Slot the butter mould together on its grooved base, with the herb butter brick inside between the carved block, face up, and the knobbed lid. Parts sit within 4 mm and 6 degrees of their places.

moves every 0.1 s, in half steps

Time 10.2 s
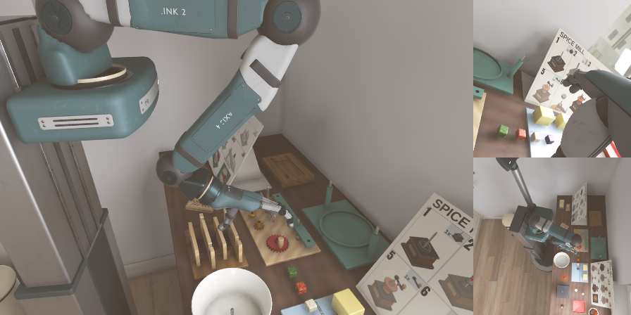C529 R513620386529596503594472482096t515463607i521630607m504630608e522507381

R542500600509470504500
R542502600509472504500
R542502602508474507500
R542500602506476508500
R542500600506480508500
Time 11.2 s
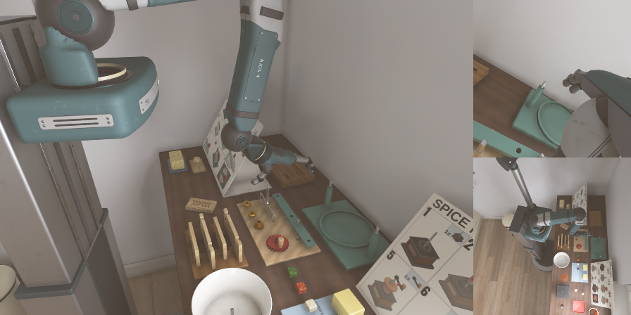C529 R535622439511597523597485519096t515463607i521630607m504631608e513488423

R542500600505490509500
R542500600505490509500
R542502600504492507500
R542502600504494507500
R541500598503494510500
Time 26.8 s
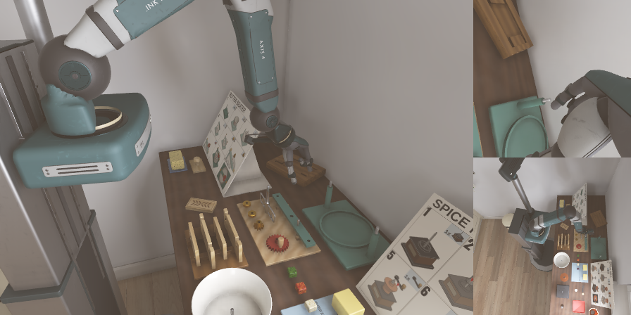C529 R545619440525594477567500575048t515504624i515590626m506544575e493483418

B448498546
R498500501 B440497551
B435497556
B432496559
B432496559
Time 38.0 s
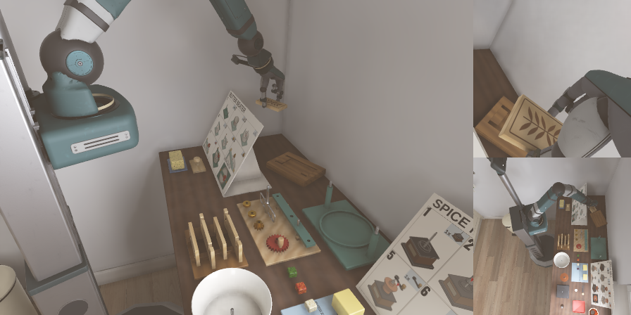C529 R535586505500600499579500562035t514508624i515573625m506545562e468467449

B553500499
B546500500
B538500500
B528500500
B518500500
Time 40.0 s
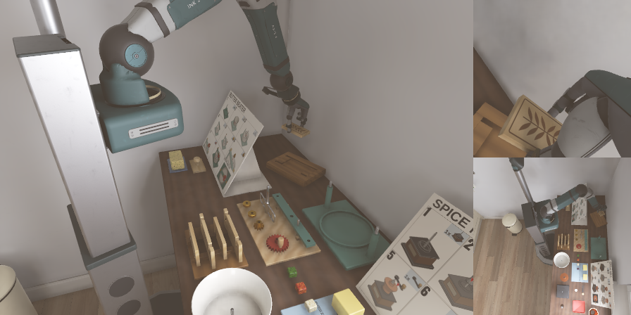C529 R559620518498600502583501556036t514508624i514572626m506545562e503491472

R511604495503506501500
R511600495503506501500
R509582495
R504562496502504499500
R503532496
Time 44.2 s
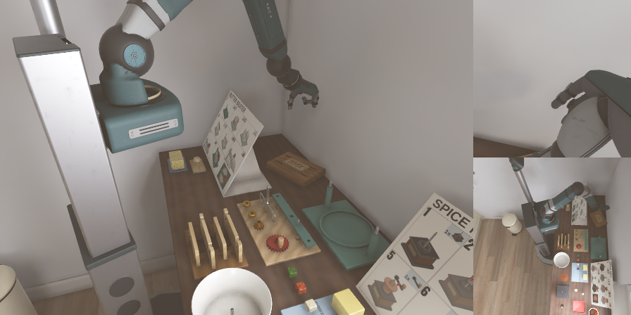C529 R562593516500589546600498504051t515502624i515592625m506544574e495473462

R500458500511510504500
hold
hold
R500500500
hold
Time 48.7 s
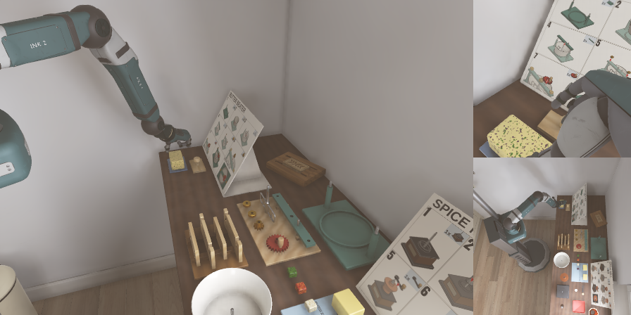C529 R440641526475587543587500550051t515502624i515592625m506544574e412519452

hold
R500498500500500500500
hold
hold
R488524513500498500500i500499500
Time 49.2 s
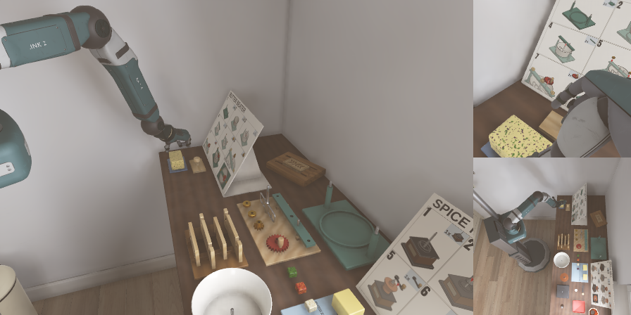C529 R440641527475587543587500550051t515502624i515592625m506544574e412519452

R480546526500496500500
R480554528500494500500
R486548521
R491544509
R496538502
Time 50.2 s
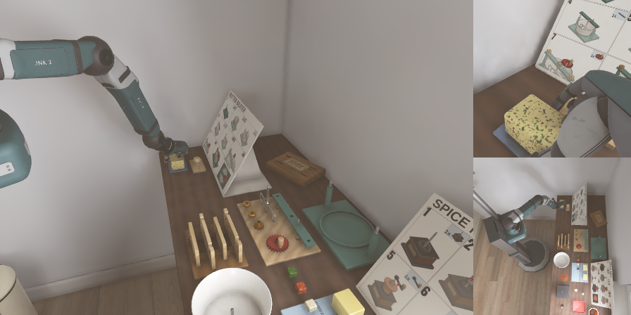C529 R436657532473587542585500553049t515503624i515590625m506544574e410536453

Ri500494500
Rt500504500i500494500
Rt500504500i500494500
Rt500504500i500495500
Rt500504500i500495500
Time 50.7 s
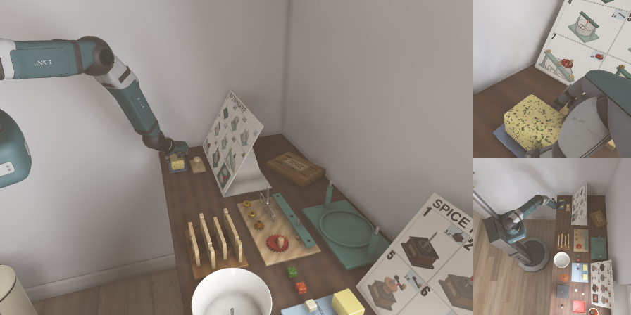C529 R436657532473587542585500553037t515509624i515580625m506544574e410536453

Rt500504500i499500500
Rt500504500i500501500
Rt500502500i500497500
Rt501505500i501492500m500500498
Rt501509499i501488499m500500497
Rt501510499m500500497
Rt500512499i501489499m500500497
Rm500500497
Rm500500497
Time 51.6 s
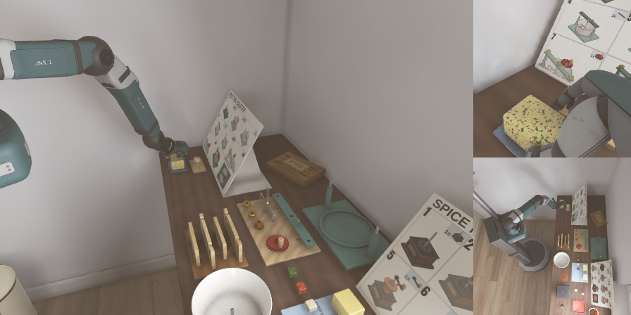C529 R436657532473587542585500553033t515512624i515578626m506544569e410536453

Ri501489498m500500497
R500500500499498498500
R499498503493492495500m500500497
R500498504486484489500
R498498505481478485500m500500497
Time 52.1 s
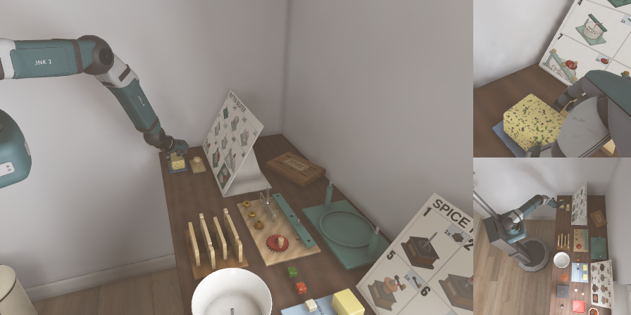C529 R436657532475591534580500560033t515512624i515578625m506544565e410535453

R498496505478474484500
R497498504480472483500
R497498504482472482500m500501499
R497498504485472483500
R497498504485470483500
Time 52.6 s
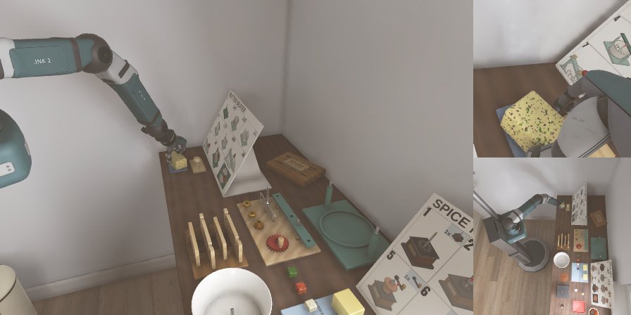C529 R436657533484598513563500578033t515512624i515577625m506545563e409534454

R497498504487470482500
R497498504488470481500
R495500503490470480500
R495500503490470480500
R496500502490470480500
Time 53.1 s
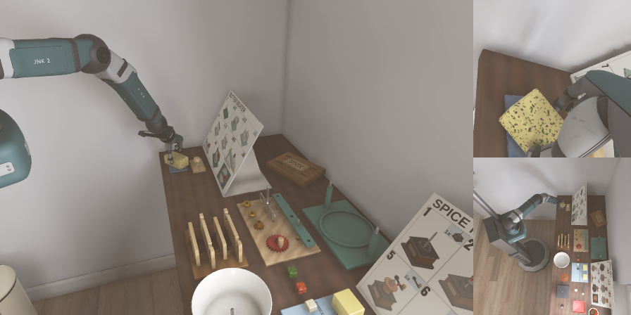C529 R436657533500600500539500592033t515512624i515577625m506545563e407535454

R496500502492470479500
R496500500494470479500
R496500500495470480500
R496500500495474482500
R496500500498478483500
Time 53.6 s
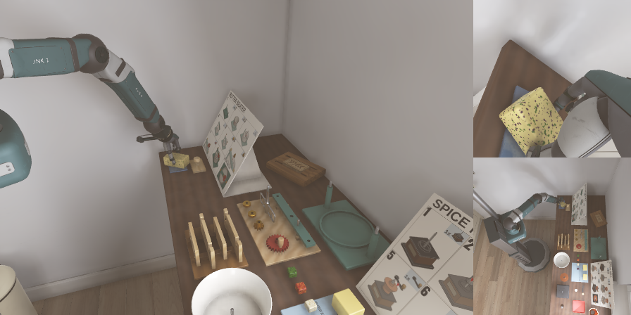C529 R435657533518598497513500599033t515512624i515577625m506545563e406535455

R497500499499486489500
hold
hold
R500480500500504504500t501514498i501488498
R500458500501508506500t501518498i501484498
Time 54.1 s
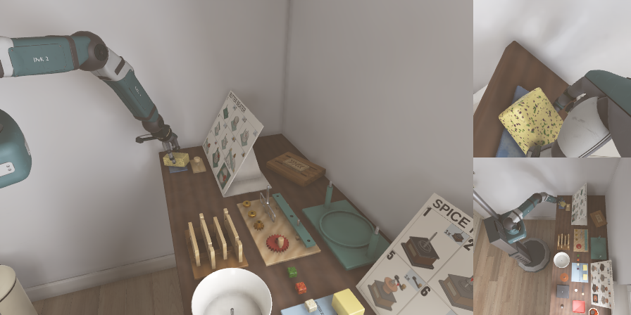C529 R435654533520598498511500599033t515513624i515577625m506545563e406533455

R503434501502512508500i501483497
R504418498501514511500t501518497i501482497
R503402501i502482497
R500396500499504503500
R500392500
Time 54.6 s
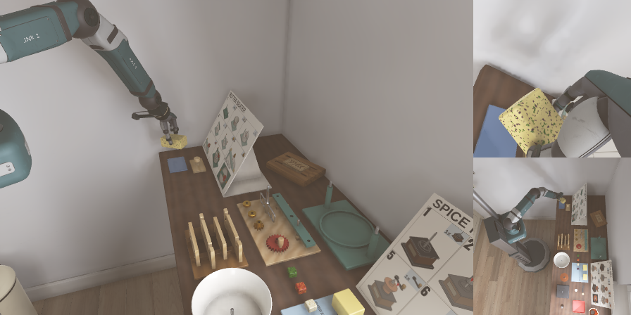C529 R435631533514599497519500598032t515514624i515577625m506545563e405513454

R502392499
R503392501
R500392500
R500392500
R500392500
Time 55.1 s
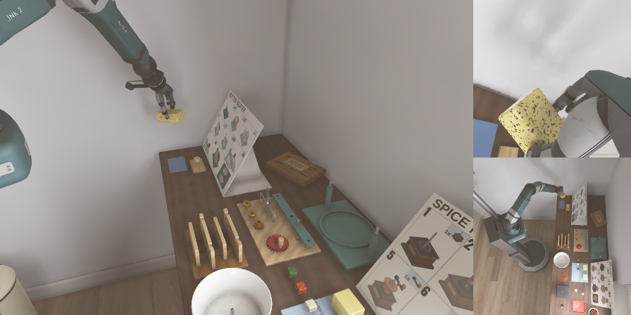C529 R435603533514599497519500598032t515514624i515577625m506545563e403491447

R500392500
R500396500
R500410500
R501428502500500500500
R503458501
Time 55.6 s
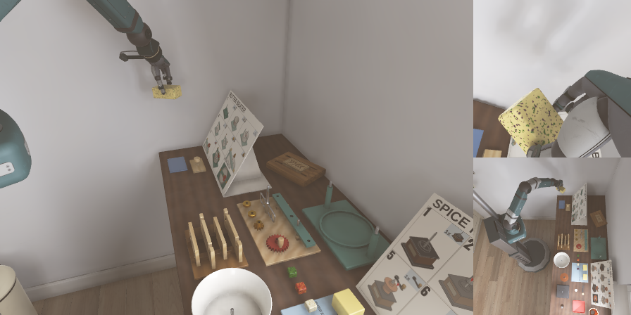C529 R435580533515599498519500598032t515514624i515577625m506545563e400477439

hold
R500498500
hold
B501500499
B506500492
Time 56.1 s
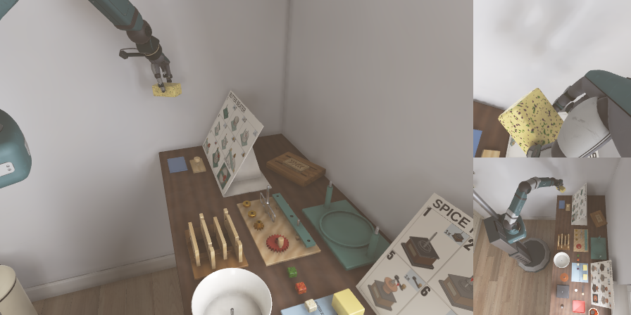C529 R436579533514599497519500598032t515514624i515577625m506545563e399476438

B516500480
R504500500 B528499465
R510502502 B540498451
B549497440
B555497433
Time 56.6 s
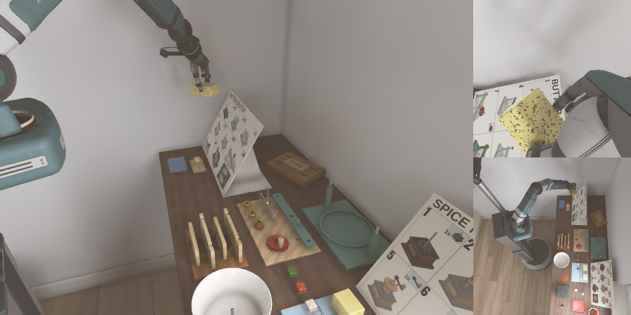C529 R478579531514599495535500594032t515514624i515577625m506545563e422476443

R502500499 B559496429
B561496426
B560496427
B557496432
B551497439
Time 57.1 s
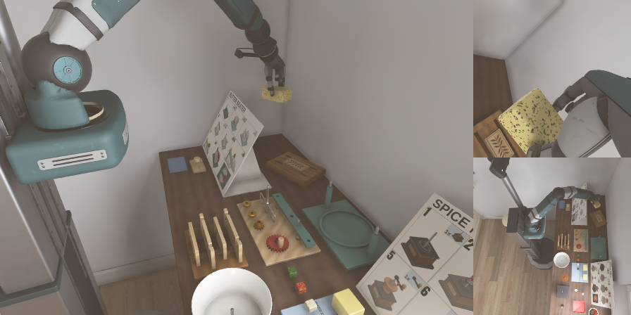C529 R543580513512599491558500581032t515514624i515577625m506545563e466476443

B542498450
B532498461
R495496498 B520499475
R495496498 B509499490
R492494502
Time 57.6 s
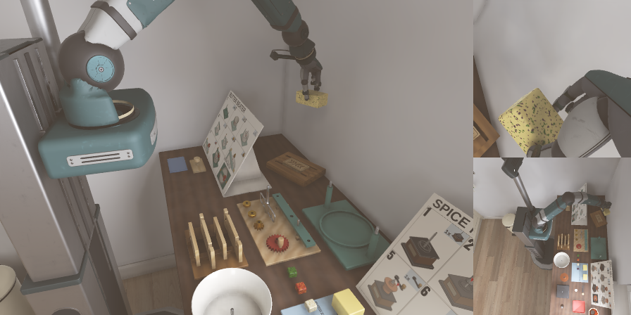C529 R565580503511599490566500575032t515514624i515577625m506545563e486476439

hold
hold
hold
hold
hold
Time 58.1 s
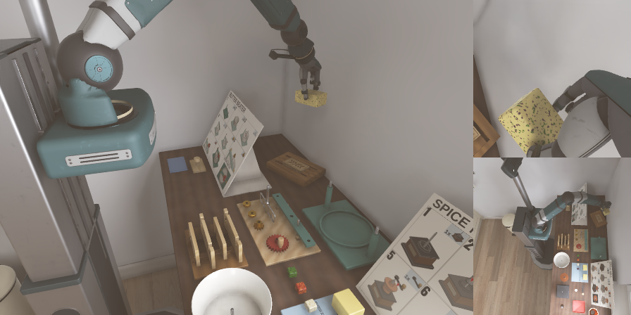C529 R565579503511599490566500575032t515514624i515577625m506545563e486476439

hold
hold
R497532508 B500500500
R495568516
R493596521501498502500
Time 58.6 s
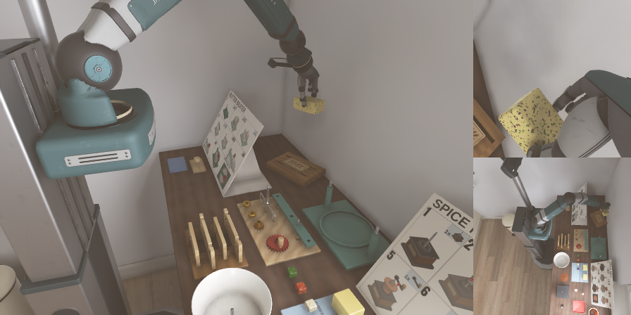C529 R564589505511599491566500575032t515514624i515577625m506545563e488480442

R492602524
R491606522503500501500
R491604522503500501500
R490604525
R490606525503498501500
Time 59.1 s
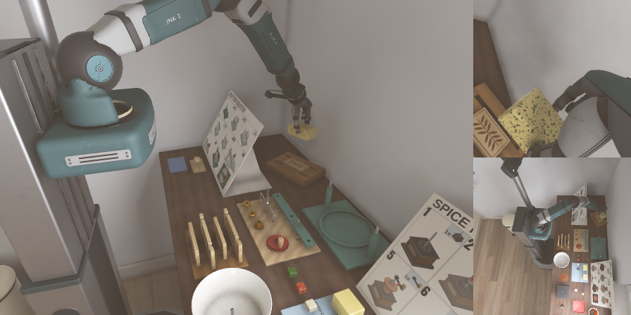C529 R562617511509599492565500576032t515514624i515577625m506545563e494499450

R490604525
R491600522
R494586519
R494564514502500499500
R496532509502500499500
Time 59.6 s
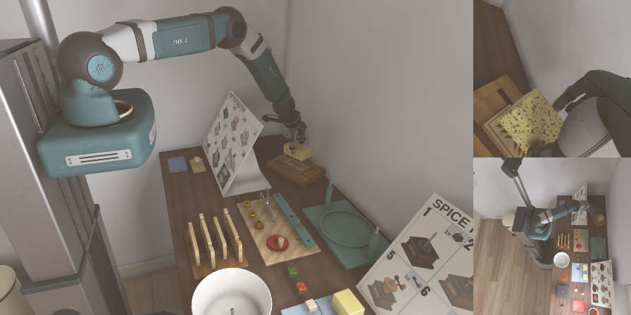C529 R560639516508599493564500577032t515514624i515577625m506545563e496521455

hold
hold
R500498500
R500502500
R502524499
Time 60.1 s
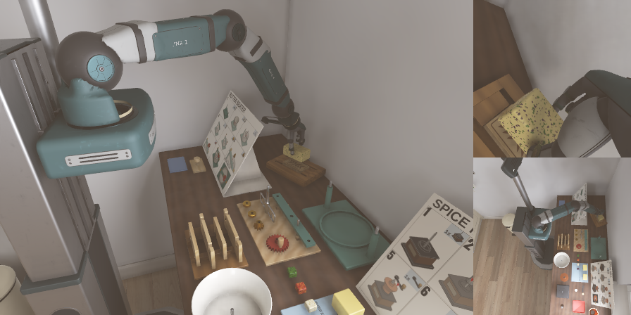C529 R560641517508599494564499577032t515514624i515577625m506545563e496523455

R503544501503502501500
R502546499
R502532499
R499514498
hold
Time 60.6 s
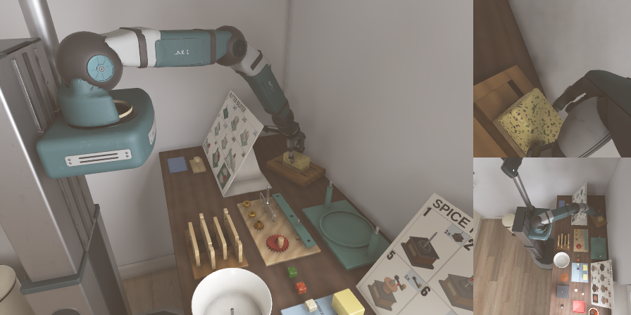C529 R561649517508600494565499576032t515514624i515577625m506545563e496532455

hold
R500500500500500500500t501509499i501491499
Rt500501500i500499500
Rt500498500i500502500
Rt500496500i500504500
Rt500492500i500510500m500499503
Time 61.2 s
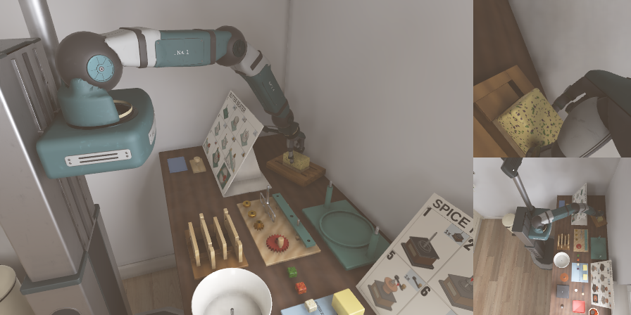C529 R561649517508600494565499576036t515511624i515579625m506545563e496532455

Rm500499506
Rt500497500m500500507
Ri500501500m500500506
Rm500500505
Rm500500504
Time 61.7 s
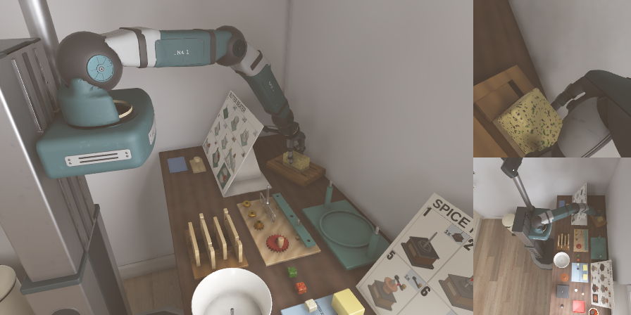C529 R561649517508600494565499576045t515506624i515588626m506544571e496532455

R500498500
hold
R500494500
R499488498
R500474500
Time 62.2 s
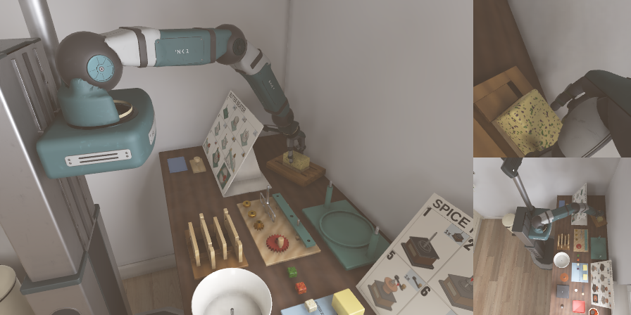C529 R561648516508600494565499576045t515506624i515587626m506544574e496530456

R500462500
R500464500
hold
hold
hold
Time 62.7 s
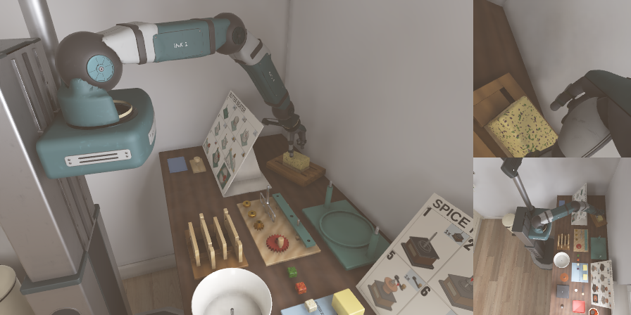C529 R561642517508600494565499576045t515506624i515587626m506544574e496524455

Ri500501500m500500501
Rt500496501i502506501m499500512
Rt500489500i505512500m498510532
Rt500485499i506512499m499539546
Rt500487498i507512498m501559537
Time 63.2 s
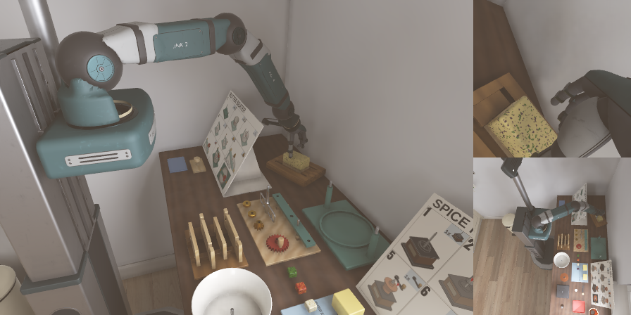C529 R561642517508600494565499576065t515496625i519598626m505554607e496524455

Rm502545518
Rm502528503
Rm500511500
Rt500499500
hold
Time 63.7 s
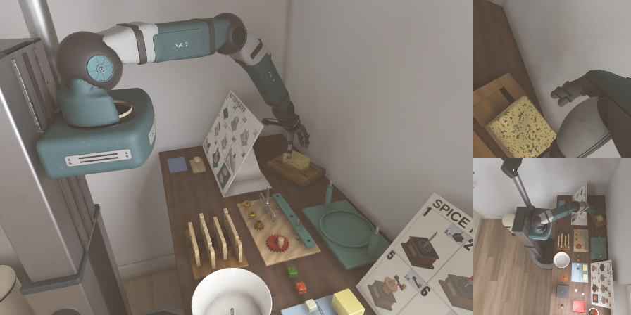C529 R561642517508600494565499576096t515488623i524606624m506606626e496524455

hold
R502468481500504500500
R503434461501506502500
R504414446501508502500
R504412437501510502500t500505501i500495501m500495499
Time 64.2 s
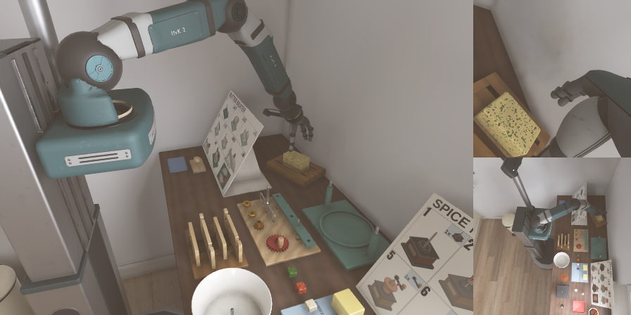C529 R561628508508600495569499572096t515488623i524606624m506606626e497511452

R507420425501514502500t500511501i500488501m500488499
R509432411501516502500t500511501i500486501m500489500
R508456397500518504500t500513500i500488500m500487500
R511476389500520504500t500512500i500489500m500488500
R512496386500522504500t500512500i500489500m500488500
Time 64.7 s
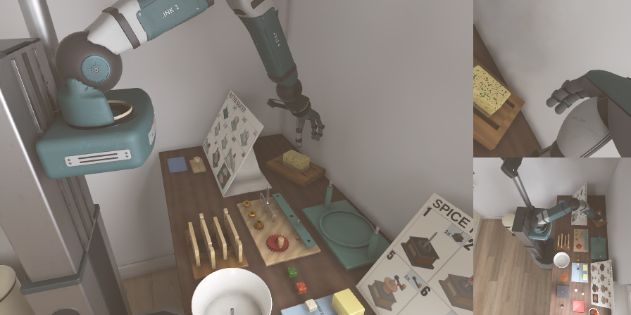C529 R563616484505600495580499560064t515507624i524586626m506586625e497492440

R511508385501522502500t500513500i500489500m500488500
R509520385501522502500t500511500i500489500m501488500
R509528390501522502500t500510500i500488500m501488500
R509530408501520502500t500509500i500487500m500488500
R506526432501514502500t500509500i500492500m500489500
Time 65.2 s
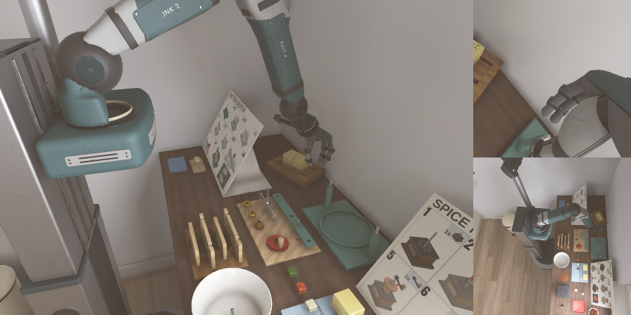C529 R565622458502600496590499544030t515522624i524567626m507568625e502490429

R503516462501508502500t500510500i500494500m500495500
R503506483t500501500
Rt501508497i499493498m500495498
Rt500503499i499497499m500498499
Rt501512497i499494498m499495498
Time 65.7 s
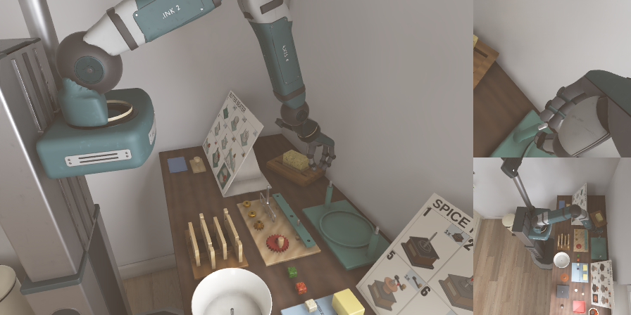C529 R565623454502600496591500542014t516532623i523560624m507561624e504491427

Rt502518494i499492497m499493497
Rt500498501i501503501m500502501 B498500500
Rt500498501i500502501m500500501 B490500500
Rt498489504i501507502m501505503 B479500499
Rt499494502 B468500499
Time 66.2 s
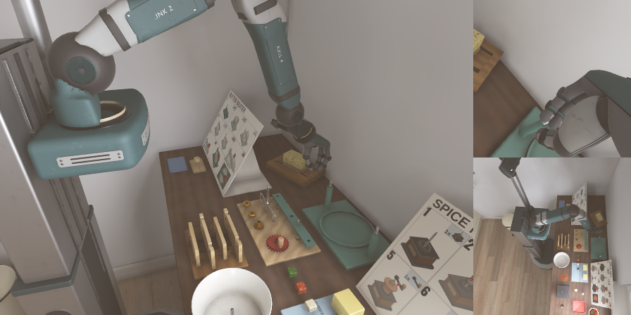C529 R560623453502600496591500542011t515534623i523561625m506561625e500491426

B458500498
Rm500501500 B449500498
B442500498
B437500498
B433500498
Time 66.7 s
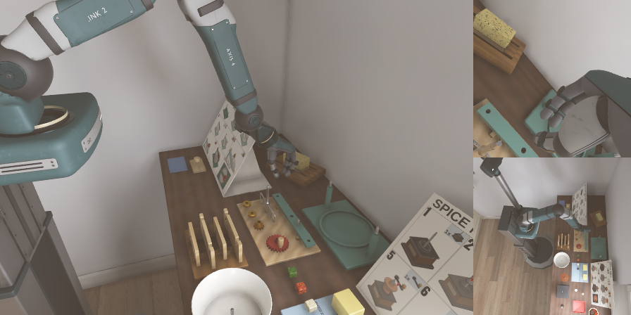C529 R531623446502600496591500542016t515531624i524563625m507562625e473491419

R500500500500500500500 B431500498
B432500498
B435500498
B438500498
R500500500 B445500498
